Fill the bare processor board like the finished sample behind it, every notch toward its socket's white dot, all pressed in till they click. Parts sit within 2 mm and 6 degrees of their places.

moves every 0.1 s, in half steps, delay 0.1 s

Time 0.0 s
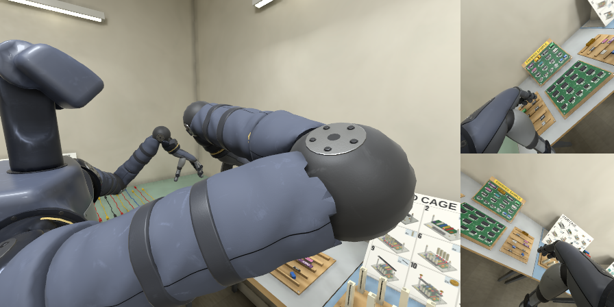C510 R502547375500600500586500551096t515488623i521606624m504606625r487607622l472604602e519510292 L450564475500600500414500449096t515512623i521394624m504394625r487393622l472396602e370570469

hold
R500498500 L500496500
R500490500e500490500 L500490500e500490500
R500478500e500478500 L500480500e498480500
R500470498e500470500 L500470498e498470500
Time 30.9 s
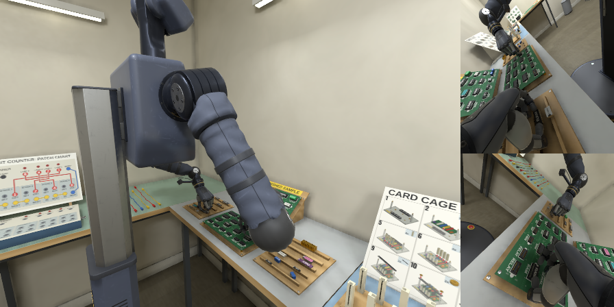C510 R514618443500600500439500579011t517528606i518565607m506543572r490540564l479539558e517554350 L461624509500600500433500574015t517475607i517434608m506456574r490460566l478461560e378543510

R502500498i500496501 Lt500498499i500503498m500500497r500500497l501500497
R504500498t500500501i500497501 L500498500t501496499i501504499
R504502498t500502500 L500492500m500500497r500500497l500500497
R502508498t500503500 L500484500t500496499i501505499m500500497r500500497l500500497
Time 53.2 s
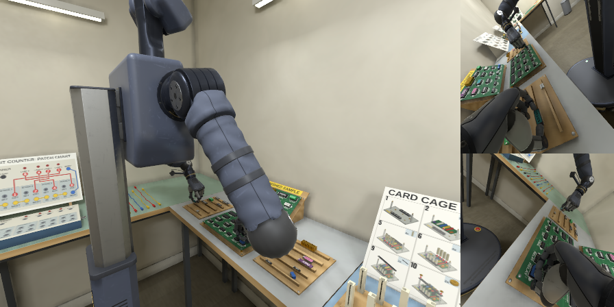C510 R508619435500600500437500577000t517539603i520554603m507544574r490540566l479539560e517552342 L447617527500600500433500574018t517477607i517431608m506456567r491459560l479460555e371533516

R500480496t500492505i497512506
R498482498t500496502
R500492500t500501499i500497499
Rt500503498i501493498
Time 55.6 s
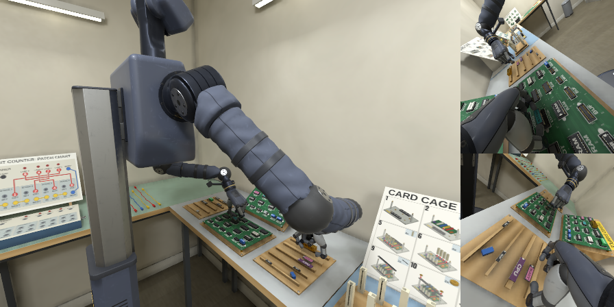C510 R565616414500600500438500578028t516518607i516577608m507544574r490540566l479539560e533541344 L502618477500600500436500577019t517477607i517431608m506455565r490458558l478459553e412557501

hold
hold
L498500500
hold
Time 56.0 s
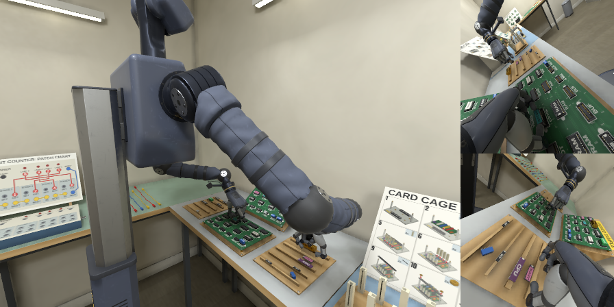C510 R565616414500600500438500578028t516518607i516577608m507544574r490540566l479539560e533541344 L502618476500600500436500577018t517477607i517431608m506456567r490458559l479460553e412557501

hold
hold
R498506500 L500502500500502500500
R498514500 L500504500500504500500
R498520500 L500506500
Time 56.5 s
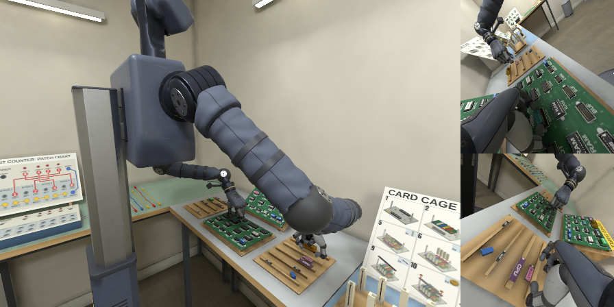C510 R565617414500600500438500578028t516518607i516577608m507544574r490540566l479539560e532542345 L502619476500600500437500578018t517477607i517431608m506456567r490458559l479460553e412557501

R500524500 L500506500
R500524500 L500506500
R500522500t501505499i501496500 Lt499499499i500503499
R500516500t501506499i501495500 Lt500499500i500501500
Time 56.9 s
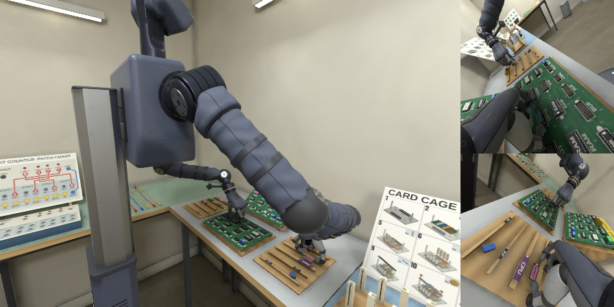C510 R565622414500600500438500578028t516518607i516577608m507544574r490540566l479539560e532543348 L502620477500600500438500578018t518477607i517431608m506456567r490458559l479460553e412557501

R500508500i501495500 L500502500t500501500i500499500
Ri500495500 L500496500t500502500i500498500
Rt500501500i500495500 L500492500t499498499i500501499m500500507r500502507l500501506
Ri500495500 L498490502t500495499i501504499m500500506r500502505l500501505
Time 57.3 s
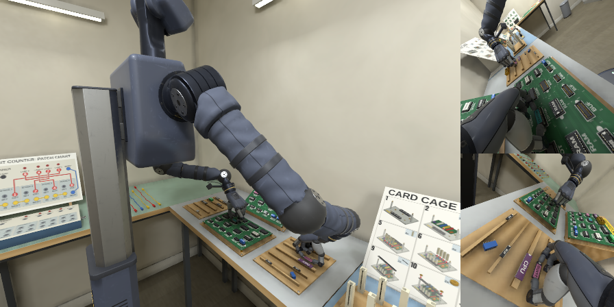C510 R565624414500600500438500578020t517523606i517571608m507544574r490540566l479539560e531544348 L502619476500600500438500578020t518478607i517430608m506456567r490458559l479460554e412557501

Rt499498500i500499499l500500499 L498494504t500494499i501505499m500500501r500501502l500500501
Rt500501499i501498498m500500498r500500498l500500498 L498498504i500504501m500500503r500500503l500500502
Rt500502499m500500497r500500497l501500497 L498500502t500497500i500504501
R502498500t500501500i500499500 L498502502i500504501r500500503
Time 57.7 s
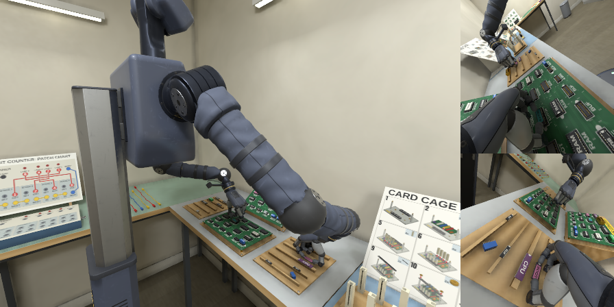C510 R565624414500600500438500578020t517522606i517569607m507544573r490540565l478539559e531544348 L502618477500600500438500578012t518473606i518435608m506457572r490460564l478461558e412556502

R500492500t500502500i500497500m500500497r500500497l501500497 L498504502t500498501
R500482500m500500497r500500497 L498508502t500497500
R500476500t500503499m500500497 L498512500t500499500i500501499
R500472500m500500497r500501498l500501498 L500522500t500498499i500503499m500500499r500500499l501500499
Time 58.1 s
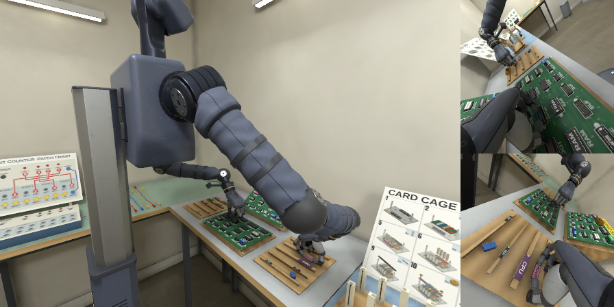C510 R565621414500600500438500578019t517523607i517569608m507544569r490540561l479539555e532543346 L501619477500600500438500578007t517470607i518439608m506457574r490460566l478461560e412557502

R500474500 L498534500t501497498i501505498m500500497r500500497l501500497
R500484500i501496499 L496540502t501495499i501505499
L494542502t500497500m500500497r500500497
L492540504m500500497r500500497l501500498
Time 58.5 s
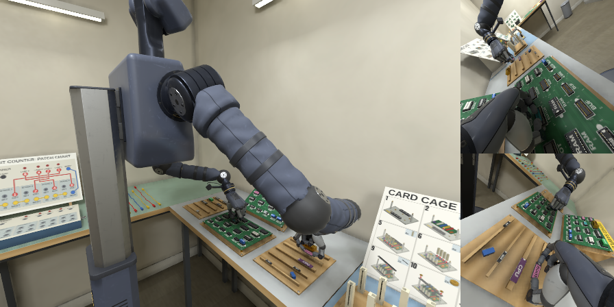C510 R564616413500600500438500578019t517523607i517569608m507544567r490541560l479540554e532541344 L502620477502600499437502578001t518466602i519442603m506457572r490460564l479461557e413557501

L490536506r500500498l500500498
L490522506t500503504i499499504m500500499r500500499l500500499
L490504506t500507505i498494505m500500502r500500502l500500502
L490490506t500509506i498490505m500499504r500499504l500501503
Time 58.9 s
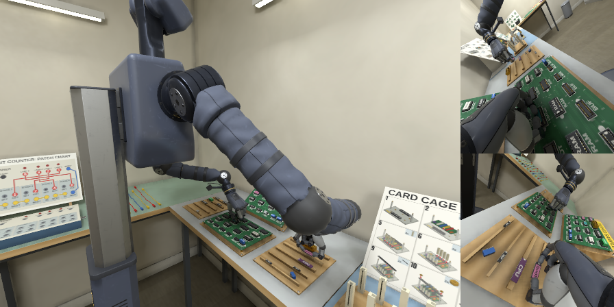C510 R565617413500600500438500578018t517523607i517569608m507544567r490541560l479540554e532542344 L503620477501600499438501578000t518464602i519443603m506457569r490460561l479461555e412557501

L492480504t499509504i498490504
L498480500t500505501m500500502r500500502l500500502
Li500498500m500500502r500500501
Lt500500499
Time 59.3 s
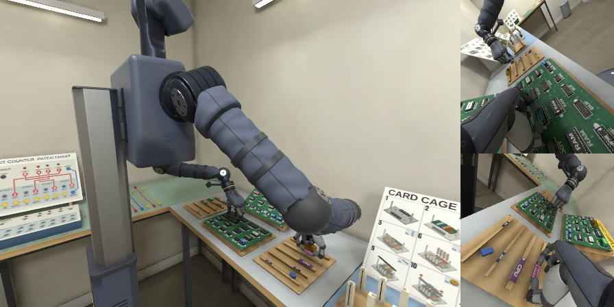C510 R565616414500600500438500578018t517523607i517569608m507544567r490541560l479540554e532541344 L501617477500600500438500578014t517474607i517432608m506456573r490459565l479461559e411556503

Li500501500l500500501
R500500502 L500500502500498500500t499504500i499496500
R494498508 L498498510500492500500t498513502i498488502
R483494515 L493496522500482500500t498514506i498486505
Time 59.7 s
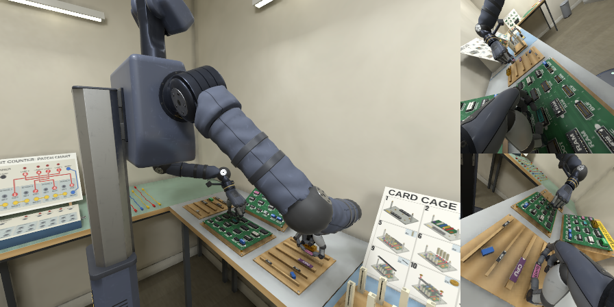C510 R565617414500600500438500578018t517523607i517569608m507544567r490541560l479540554e532541345 L501617478500600500437500577017t517475606i517431608m506456574r490459566l478461560e411556503

R462490538 L488492551500452500500
R439486563 L480486585500420500500
R418486582 L475486611500402500500e425506473
R410490594 L472492625500394500500t500501500e438514451
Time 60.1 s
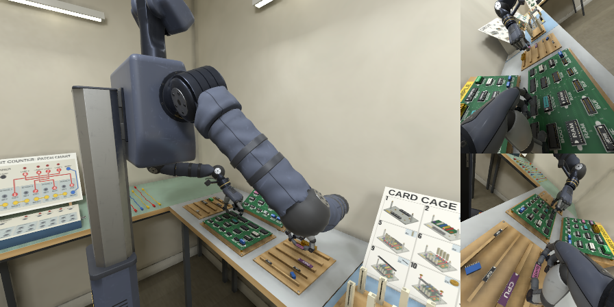C510 R555614424500600500438500578018t517523607i517569608m507544567r490541560l479540554e530544347 L498615492500600500409500542036t515488612i515418613m506456574r490459566l478461560e397556500

R405496598 L472496631502390500500e463522436
R408498596 L474498629502390500500e493532424
R408500596 L477502617502388500500
R407500598 L477502599502388502500
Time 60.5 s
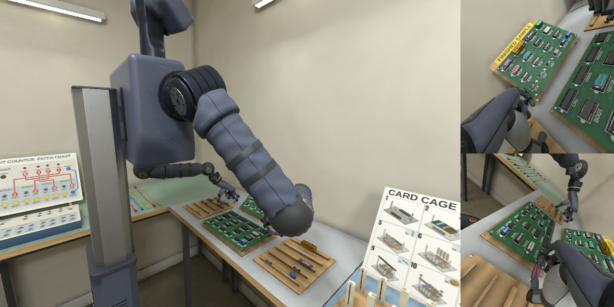C510 R534613446500600500438500578018t517523607i517569608m507544567r490541560l479540554e526551358 L492614520500600499408500461036t515489612i515418613m506456574r490459566l478461560e395563484

R407498598 L483502565502388502500
R408500596i500496499 L493502532502388502500
R408500594 L500502508500392502500e603506431
R410500590 L504502498500394502500e578494496
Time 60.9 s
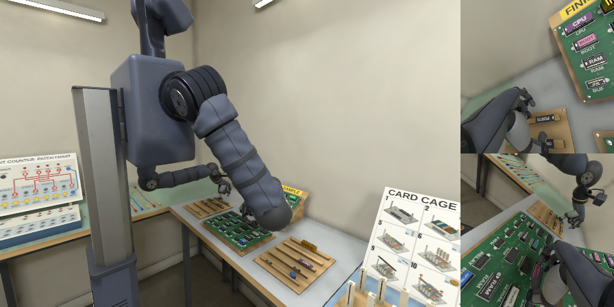C510 R513613468500600500438500578018t517523607i517569608m507544567r490541560l479540554e519557376 L489614533501600499469499405036t515489612i515418613m506456574r490459566l478461560e415567465

R414500588t501503498i501495498m500500499r499501499 L504500498502394504500e568488539
R420500584t501504498i501494498m500500498r499501498l500501498 L502500500502396504500e572482555
R441506563t500505498m500500497 L502500500500416502500e564480547
R466512535502498500500i501493497m500501498r500501498 L502500498500442502500
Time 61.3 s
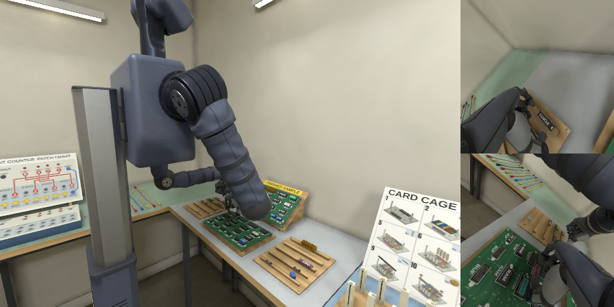C510 R494613487500600500438500578018t518523606i517569608m507544565r490542558l479541553e511558393 L489614533501600500545500411036t515489612i515418613m506456574r490459566l478461560e429564474

R485518513m500501498r500501498l500501499 L504500494500470502500
R496520502t500502499i501495499l500500499 L502502496
R498516498i501496499m500500501r500500501l501500500
R500510500m500499502l501499501
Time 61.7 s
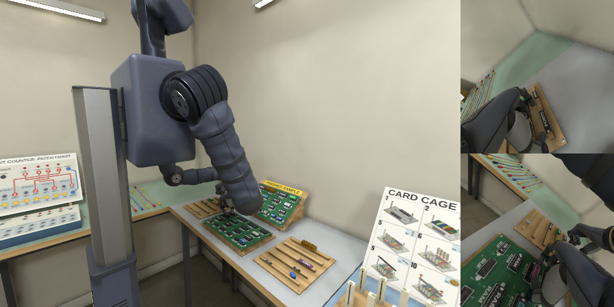C510 R491617490500600500437500578019t518523607i517569608m507545563r490543556l478542551e508558395 L489615533500600500562500421036t515489612i515418613m506456574r490459566l478461560e433563474

Rm500499503r500499502l501499502
R500502500
hold
R500500498
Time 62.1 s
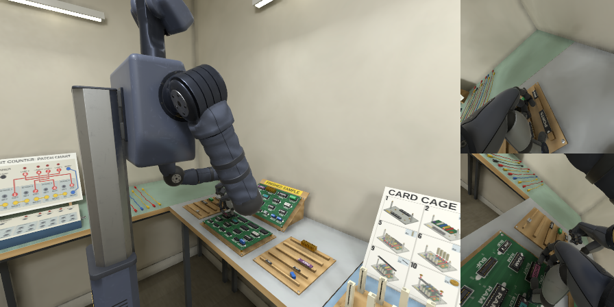C510 R491618490500600500437499578018t518523607i517569608m507544566r490542559l479541553e508558395 L489615533500600500562500421036t515489612i515418613m506456574r490459566l478461560e433563475

hold
R500502500 L502506498
R500504500 L502512498500498500500
R500504500 L504518496e500498508
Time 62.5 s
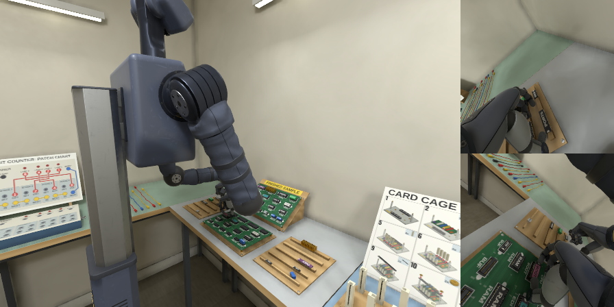C510 R491619490500600500437499578018t518523607i517569608m507544566r490542559l479541553e508558395 L489616533500600500562500421036t515489612i515418613m506456574r490459566l478461560e434563474

R500506500 L502522496e497498512
R500506500 L500524500e497498512
R498504500i500497499r500500501 L500522500t501497496i501503495e497500512
Rt500501500i500499500r500500501 L500514500t501495495i501505495
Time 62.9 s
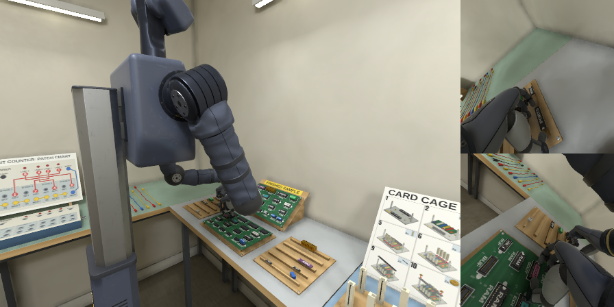C510 R491620490500600501437499578018t518523607i518569608m507544566r490542559l479541553e508558395 L490621532500600500562500422036t515489612i515418613m506456574r490459566l478461560e434562477

R500502500t500499500i500501500r500500499 L498510500
R500496500t500498500i500502500r500500499 Lt500495498i500504499
R500492500t499501499i500499499m500499508r500499507l500498506 Lt500497499i500501499
R500490498t499505499i500496499m500499506r500499506l500499505 Lt500498500i500503499m500500499
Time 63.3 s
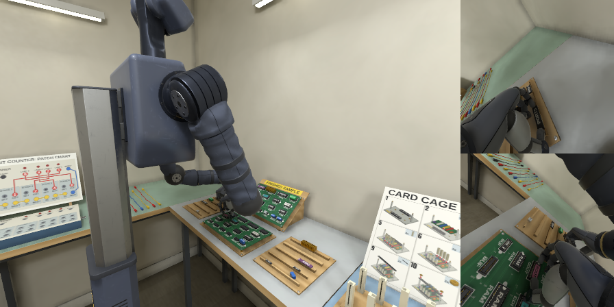C510 R491619490500600500437499578020t518522607i517570608m507544566r490542559l479540553e508558395 L490622532500600500562500422029t516484607i516423608m506456574r490459566l478461560e433562477

R502492498i500495499m500500502r500500502l500500502 Lt500497500i500504499m500500497r500500498l501499498
R502496498t500504500i500495500m500501503r500500502l500500502 Li501505499r500500497
R502500498t500503501i500496501 Lt500496499i501506499m500500497l501500497
R502502496i500496501 L500500500m500500497r500500497l500500498
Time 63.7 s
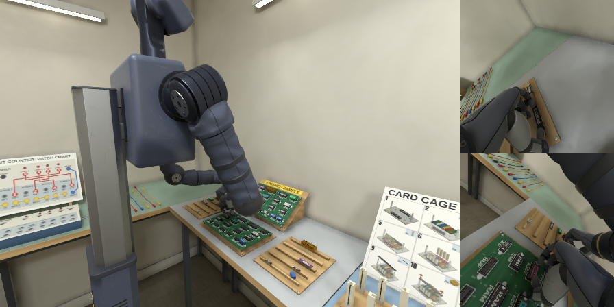C510 R492618490500600500437499578012t517527606i518565607m507543572r490541564l478539558e509558394 L490622532500600500562500422029t516483607i516423607m506456572r490459564l479460558e433562477

R502504498t500502500 L500496500m500500497r500500497l500500498
R502508498t500503500 L500488500
R500512500t500501500 L500480500t500495499m500500497r499499498l500499498
R500520500t501501499i501497499m500500499l501500499 L500478500
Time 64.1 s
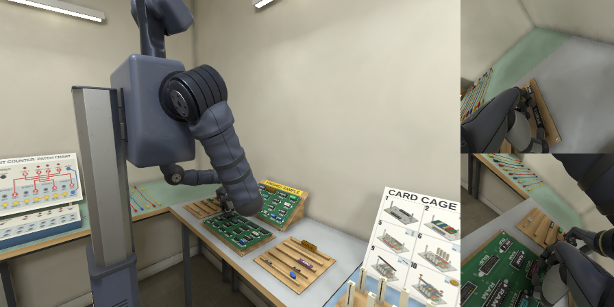C510 R492619489500600501437499578007t517530607i518561608m507544575r490541566l478539560e509558394 L490620532500600500562500422029t516483607i516423608m506456569r491459561l479460556e433562477

R500532498t501503498i501495498m500500497r500500497l501500497 L500478500t500494498i501508498m500500497r500499498l500499498
R500538496t501505498i501495498 L500488502t501493498m500500497r500499497l500499498
R502542494496498498500i500496500m500500497r500500497 L502498504
Rm500500497r500500497l501501497
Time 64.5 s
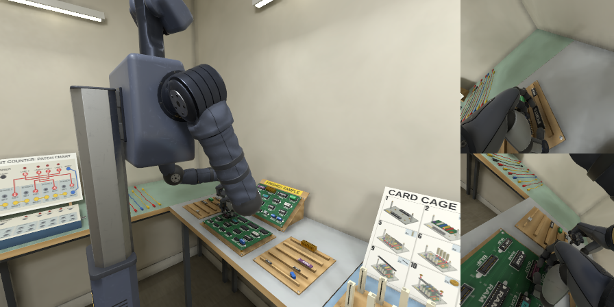C510 R492620490499600502437498578002t517534602i519557603m507544572r490540563l479539557e508558396 L489616532500600500562500422028t517483607i516423608m506456565r490458558l478459553e433562477

R505536488i500499503l500500498 Lt499494498m500499499r500499498l500499498
R505522488t500498504i499502504m500500499r500500499l500500499
R505506486t500494505i498507505m500500502r500500502l500500502
R505492488t500491506i498510505r500500504l500500503
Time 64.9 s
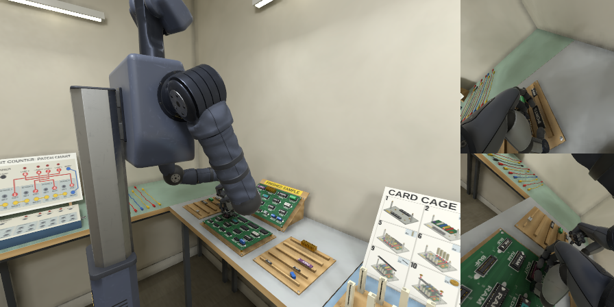C510 R492620490500600501437499577000t518536603i519557603m507544569r490540561l479539555e508558395 L490617532500600500562500422029t517483607i516423608m506455563r490457556l478458551e433563477

R502480492t500491504i499509503r500500504l500500504
R500480496t500494501i499507502m499500502l500500502
Rt500498499i500502500m499500503r500500502l500500502
hold
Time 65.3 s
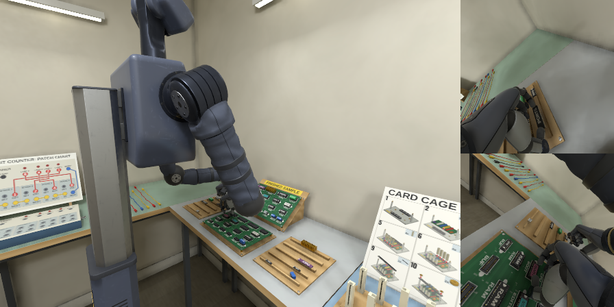C510 R492617489500600500437500577014t517527607i517567608m506544572r490540565l479539559e509558394 L490616532500600500562500422029t517483607i516423608m506455563r490457556l478458551e433563477

hold
R504498494500510500500t499496500i499503500 L502498494500510500500
R509494480500522500500t499495500i499504500 L507494484500526500500
R520490449500552500500 L516488467500556500500e446510504
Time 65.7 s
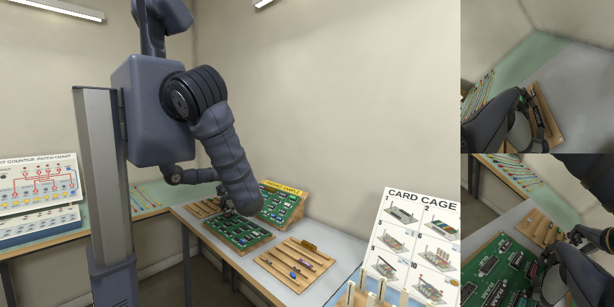C510 R493617488500600500441500581016t517525606i517569608m506544574r490540566l479539560e509559390 L490616532500600500558500418029t517483607i516423608m506455563r490457556l478458551e430563477

R534486419500582500500 L528482449500584498500e416506542
R543488396500598500500e414534364 L533484429500600498500e411498558
R551492382500608500500e380524370 L536490418500608500500e424496539
R556496376500612498500e359510393 L540496416498610500500e438492533
